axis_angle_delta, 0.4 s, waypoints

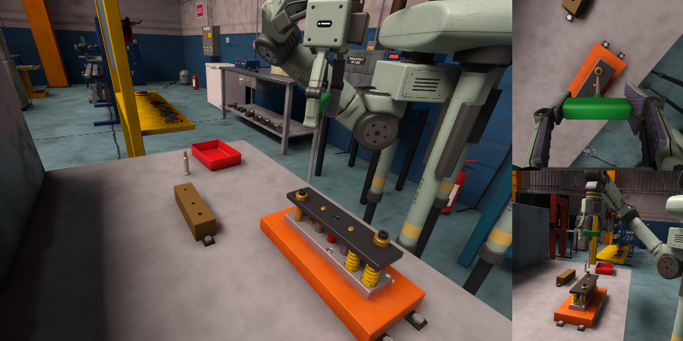R 436 330 270, 0 1 -100, -36 -93 -1, 74. Base. Camera 497 738 364, 8 -89 -45, -99 -10 3

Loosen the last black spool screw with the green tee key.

position: 0.3 -0.3 0.0; rotation: -0.01 -0.01 -1.00 3.5; gripper: 6.2
base: 0.0 0.0 0.0
